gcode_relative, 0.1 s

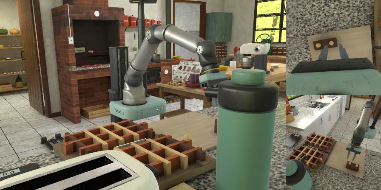R 748 -69 131, 36 -3 -93, -8 -100 0, 36. Base. Camera 1372 -896 395, -79 57 -22, 59 81 -3

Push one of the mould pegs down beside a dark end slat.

G91 G1 X-0.1 Y1.9 Z-2.3
